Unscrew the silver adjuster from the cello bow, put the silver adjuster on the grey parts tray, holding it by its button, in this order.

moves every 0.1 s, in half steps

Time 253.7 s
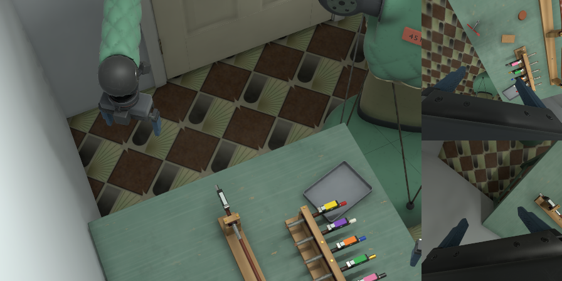C562 R435865454500600500596500471110e444821580 L597850354500600500404500529110e718813390

R503496503 L503498503
R504498504500502506500 L506496503
R501502504498506515500 L501496501
R500508503496512528500
R497510503496516539500 L501498501
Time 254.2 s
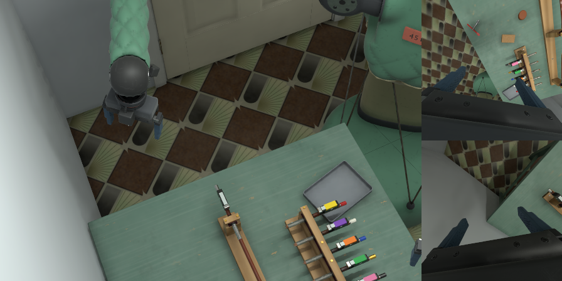C562 R434866454489599499594510467110e445820581 L597850355500600500404500529110e718813390

R497514503494516549500
R497514503492516559500
R499516501487514563500
R499514501484508566495
R499512499483502564500
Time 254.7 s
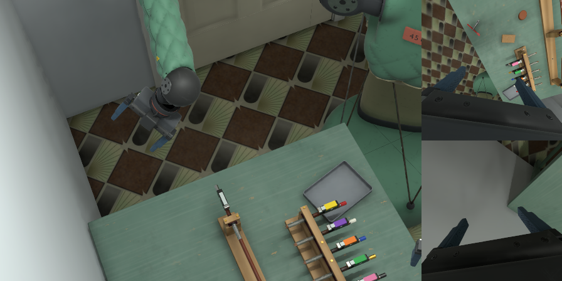C562 R433871453435576493568555451110e449808581 L597850355500600500404500529110e718813390

R502510496480496564487
R507510493479488563500
R513506493480482561489
R519506491482476560500
R523506487482470557485
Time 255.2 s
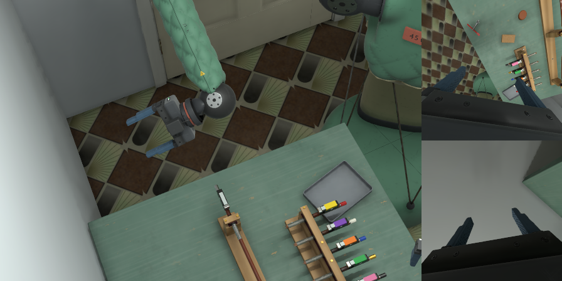C562 R435874451409531474540574447086e449805575 L597850355500600500404500529110e718813390

R529508484482464554500e489510464
R536510483485458552482e492506461
R543514482488454549500e492506461
R546518482492450545483e493506463
R550522481495446542500e494500464
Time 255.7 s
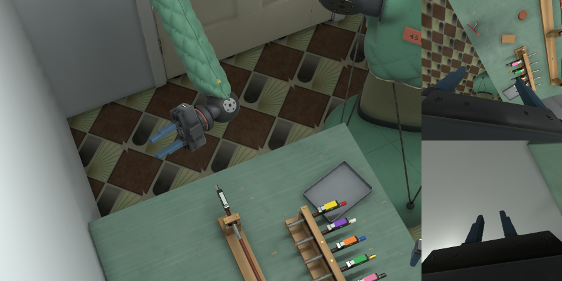C562 R444879446422485439525582449035e448804567 L597850355500600500404500529110e718813390

R555526482500444538489e497496459
R559532487506442536500e500490459
R561536487510440534500e502486455
R563542488513440532500e504484445
R563546488517442530500e507480437
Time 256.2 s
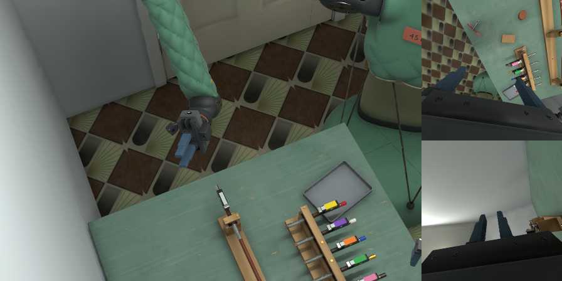C562 R462891442478473406520593468024e449798556 L597850355500600500404500529110e718813390

R564548490520442531500e510476431
R563550491524442529500e515472424
R554548494524448527500e517472421
R548542494523456525500e520474419
R536530492519466521500e519480429
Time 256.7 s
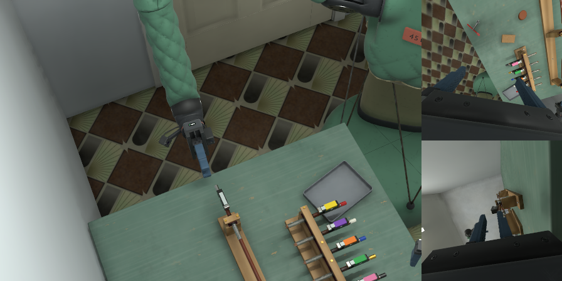C562 R476904440527493404505600494024e454789538 L597850355500600500404500529110e718813390

R526518493514476515500e514486444
R514508495508486509500
R507502499504494504500
hold
hold
hold
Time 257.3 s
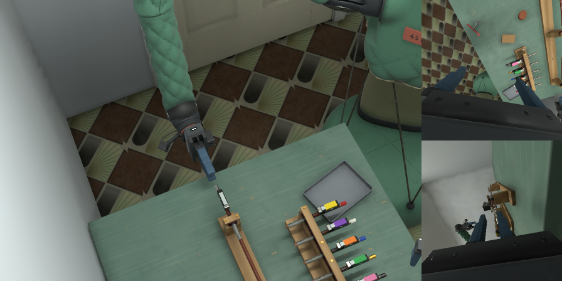C562 R479906439536500407500600500024e457786531 L597850355500600500404500529110e718813390

hold
R501494501
R503492503
hold
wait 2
R506498492508500482500
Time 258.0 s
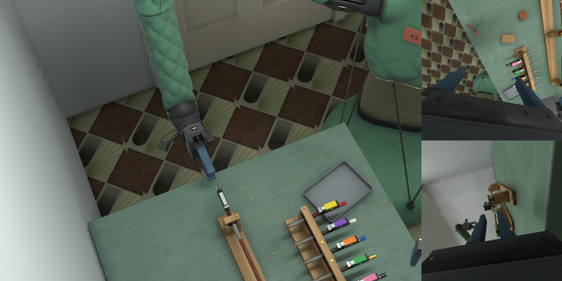C562 R479906439536500407500600500024e457785531 L597850355500600500404500529110e718813390

R509498483514500462500e494514484
R511498476522500441500e495516480
R512498472527500429500e494516479
R514498474525500433500e494516479
R512496478521500443500e494516481
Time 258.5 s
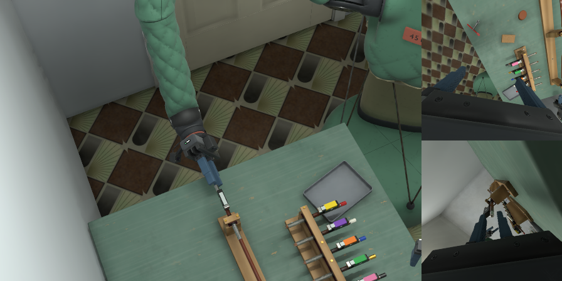C562 R481906433536500407549585519024e457787528 L597850355500600500404500529110e718812390

R509496483514500460500e495514486
R507496490510500475482
hold
hold
hold
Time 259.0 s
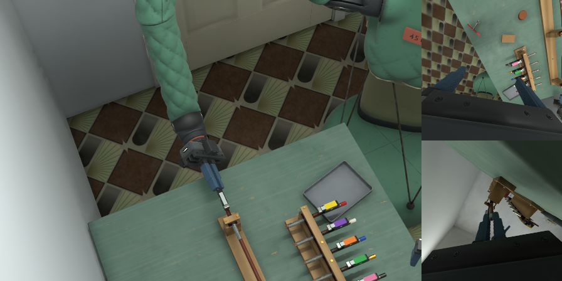C562 R483906430536500407566571525008e456788527 L597850355500600500404500529110e718813390

R501498501498500504500
R501498501492500527500e499508487
R501498501481500553500e499506484
R501496501470500577500e499506484
R501496501465500592500e501506483
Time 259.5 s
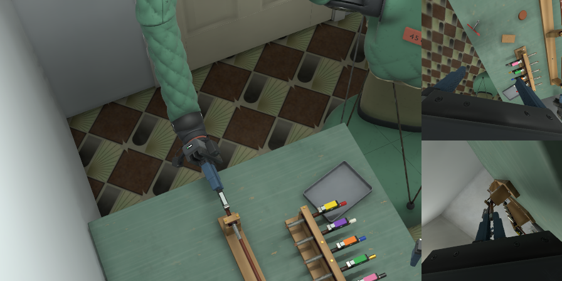C562 R483906430536500407538592514008e457788526 L597850355500600500404500529110e718813390

R501496501463500599500e501504483
R501496501462500600500e501504483
R501494501462500597500e501506483
R501494501462500600500e501504483
R501492501460500599500e499502484
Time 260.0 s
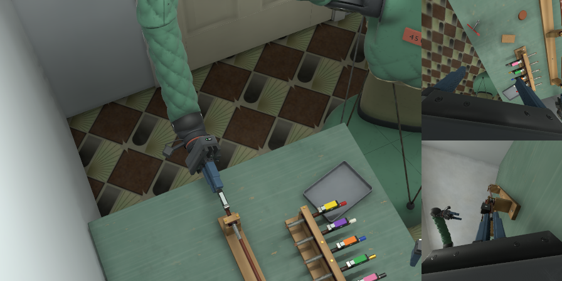C562 R483907430536501407450584481008e458787524 L597850355500600500404500529110e718813390

R501492501460500599500e499506484
R501492501460500599500e501504483
R503490503460500599500e501504483
R503490503462500597500e501506483
R504490502462500597500e501506483
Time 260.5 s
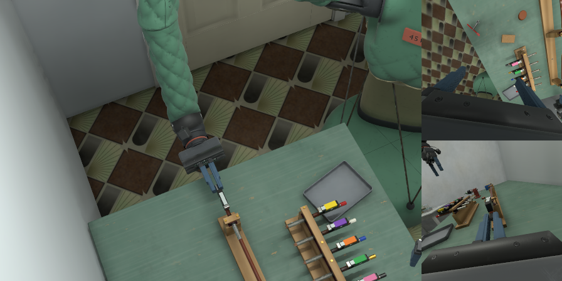C562 R482907430536501407407502464008e459786521 L597850354500600500404500529110e718812390

R506490503459500600500e501506480
R506490503460498599500e501508480
R506490503462498600500e501508480
R506492503460498599500e499510479
R507492505462498597500e501508480
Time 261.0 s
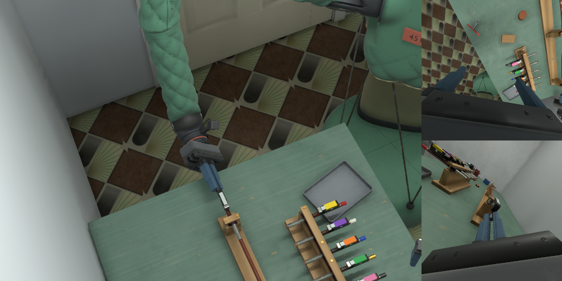C562 R482907430535501406448417480008e461784518 L597850355500600500404500529110e718812390

R507492505460498599500e502508479
R507492505462498600500e502508476
R505494506462498597500e502506476
R505494506464498593500e502508476
R507494507466498591500e484518521
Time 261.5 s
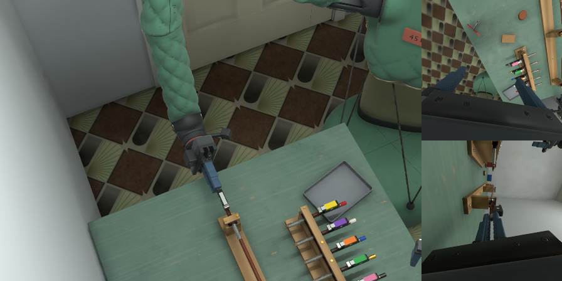C562 R482906430535500406535407513008e463784515 L597850355500600500404500529110e718813390

R507496507470498582500e457536575
R504496510474498570500e460538572
R504496510483498543500e480524526 L501496501
Re493514498 L504498499
R505496506
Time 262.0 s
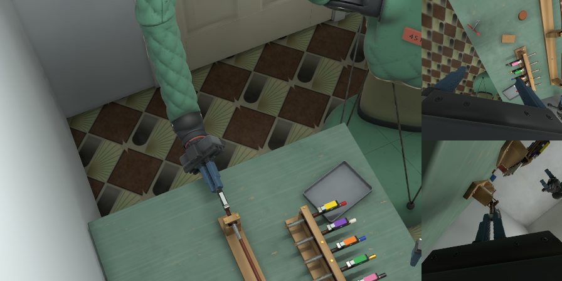C562 R482906430536500407575440528008e457788527 L597850354500600500404500529110e718813390

R505496506500498500500
R504496507500498500511
R505496506502500496500
R506496503503500489500
R504496502514498462500e493514493
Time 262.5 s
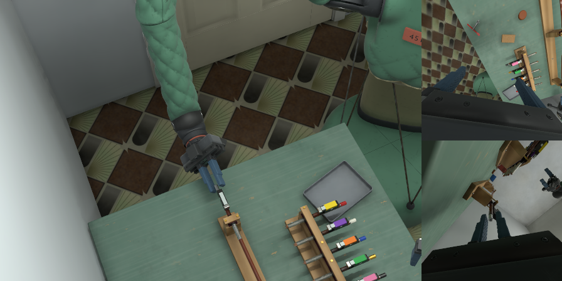C562 R482906430536500407573437528019e457788527 L597850355500600500404500529110e718813390

R501498499526498430500e493514493
R500498500534500409500e493514495 L500498500
R501498501538500400500e494512497
R503496503541500394500e494510497
R504496502540500396500e494512497
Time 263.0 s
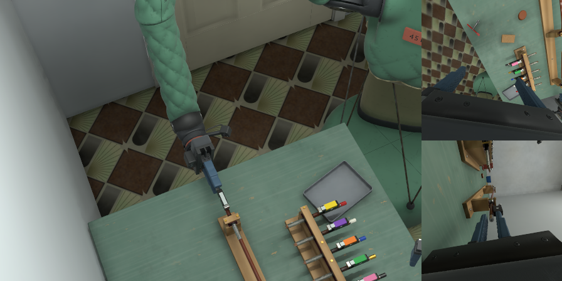C562 R482907430536500407502400501019e456788528 L597850355500600500404500529110e718813390

R504496502538500397500e493512498 L504498502
R501496501538500397500e494512497
R501496501540500396500e494510497
R501496501538500397500e493514495
R503496503538500397500e493512495
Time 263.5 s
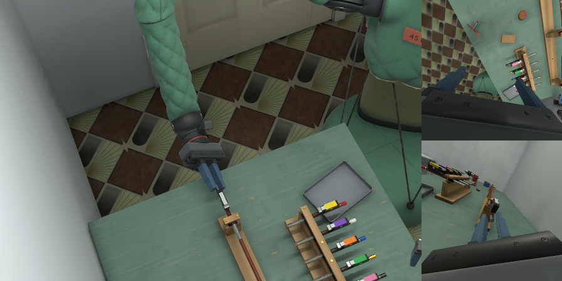C562 R482906430536500407421447469019e455789530 L597850355500600500404500529110e718813390

R503496503541500394500e494512497
R503496500540500396500e494510497
R503496500540500396500e495512494
R501496501540500396500e495512494
R503496503540500396500e494512497
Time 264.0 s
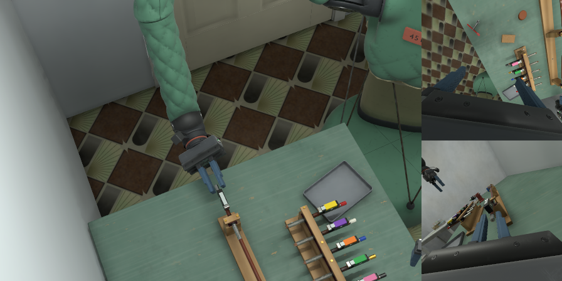C562 R482906430536500407417546468019e455790531 L597850355500600500404500529110e718813390

R503496503540500393500e494512497
R503496503541500394500e496512493
R501496501540500396500e496510493
R503496500540500398500e495512494
R503498500540500396500e495512494
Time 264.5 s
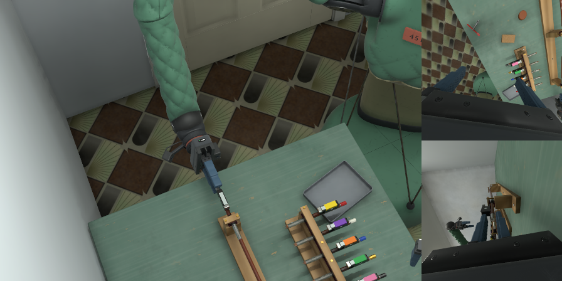C562 R482906430536500407497600499019e455790532 L597850355500600500404500529110e718813390

R501496501540500398487e495510494
R503496503532500419500e496510493
R503496503519500447500
R501498501502500496500e496510490
R501496501484500542500e499506487
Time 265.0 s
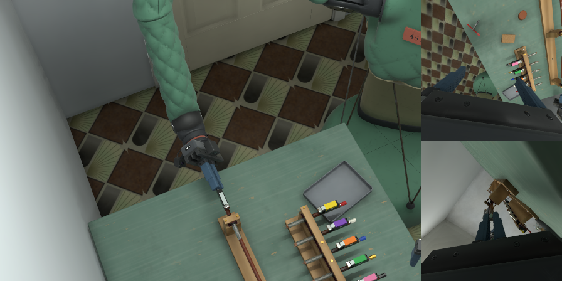C562 R482906430537500407550584520008e454791533 L597850355500600500404500529110e718813390

R501496501471502575500e499506487
R501496501463502596500
R501496501462500603500e498506489
R501496501460500607500e499504484
R501494501460500604500e498506486
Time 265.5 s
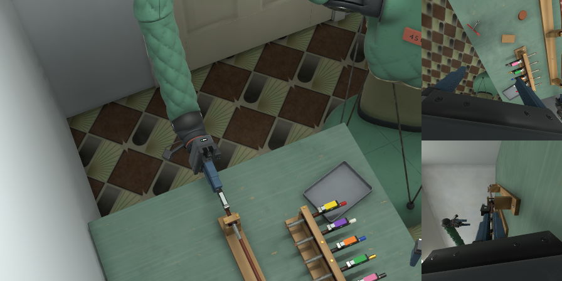C562 R482907430536500407469594488008e455790532 L597850355500600500404500529110e718813390

R501494501460500604500e496508490
R501494501459500606500e496508490
R503492503459500603500e498508489
R503492503460500604500e498508489
R504492502460500604500e498508489
